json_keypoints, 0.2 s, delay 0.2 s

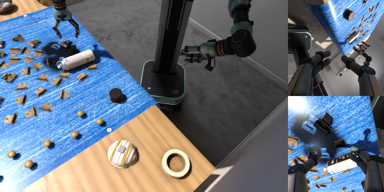R 354 -604 896, 15 5 -99, -31 95 0, 72, tips 0 -45 145, 12 44 146, -12 44 147. L 568 24 1036, -34 -69 -64, 29 -72 63, 26, tips 0 22 146, 12 -21 147, -12 -21 147. Camera 1220 -107 1598, -59 -3 -81, -12 99 5
{"right": {"points": [336.2, -610.7, 1014.9, 368.6, -647.9, 896.3, 339.9, -560.9, 896.6], "thumb": [0.0, -45.1, 145.5], "index": [11.5, 43.8, 146.5], "middle": [-11.5, 43.5, 146.6]}, "left": {"points": [608.3, 107.2, 1112.6, 574.2, 7.7, 1050.4, 561.0, 41.0, 1021.4], "thumb": [0.0, 22.1, 145.6], "index": [11.5, -21.0, 146.8], "middle": [-11.5, -21.2, 146.8]}}

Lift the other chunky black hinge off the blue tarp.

{"right": {"points": [293.9, -647.3, 1013.6, 309.6, -692.1, 894.2, 308.1, -600.2, 894.9], "thumb": [0.0, -44.6, 145.4], "index": [11.5, 44.4, 146.5], "middle": [-11.5, 43.7, 146.6]}, "left": {"points": [608.2, 107.1, 1112.7, 574.2, 7.7, 1050.4, 561.0, 40.8, 1021.6], "thumb": [0.0, 21.7, 145.6], "index": [11.5, -21.2, 146.8], "middle": [-11.5, -21.3, 146.7]}}
